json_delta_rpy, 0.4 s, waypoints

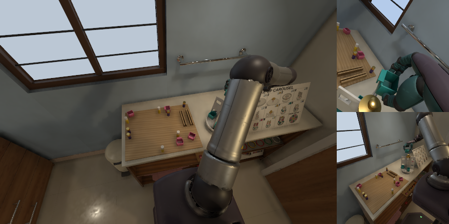R 498 -318 316, 13 27 -95, 77 58 27, 41, tips 16 19 124, 24 75 126, 7 75 125, -11 43 56, -22 42 51. Base. Head -11 52. Camera 16 137 852, 60 -12 -79, -20 -98 0

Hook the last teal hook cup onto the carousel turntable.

{"arm": {"position": {"x": -51.6, "y": -104.0, "z": -61.7}, "rotation": {"roll": 1.2, "pitch": 1.6, "yaw": -6.8}, "grip": 0.28, "thumb": {"thumb_x": 0.4, "thumb_y": 10.6, "thumb_z": -1.8}, "index": {"index_x": -0.5, "index_y": -5.6, "index_z": -0.7}, "middle": {"middle_x": -0.2, "middle_y": -5.3, "middle_z": -1.1}, "ring": {"ring_x": 0.7, "ring_y": -0.6, "ring_z": 0.2}, "little": {"little_x": 0.8, "little_y": -0.9, "little_z": 0.3}}, "base": {"forward": 0.1, "left": -0.1, "turn_left": 0.0}, "head": {"pan": 0.2, "tilt": 0.0}}
